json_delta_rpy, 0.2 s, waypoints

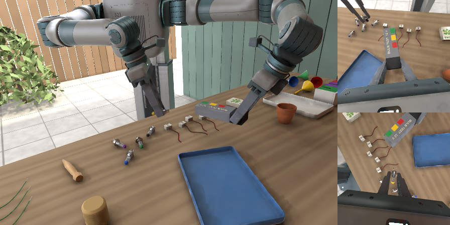R 580 267 112, -11 30 -95, 98 20 -5, 23. L 575 511 108, -20 -45 -87, -91 40 0, 48. Camera 1232 487 416, -87 -26 -41, -26 96 -6

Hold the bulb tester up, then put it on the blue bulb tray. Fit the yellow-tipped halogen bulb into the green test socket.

{"right": {"position": {"x": -1.1, "y": -4.6, "z": 4.9}, "rotation": {"roll": -1.6, "pitch": 0.1, "yaw": -10.5}, "grip": 0.00}, "left": {"position": {"x": -1.0, "y": -10.1, "z": 5.5}, "rotation": {"roll": -0.7, "pitch": -0.1, "yaw": 12.0}, "grip": 0.29}}
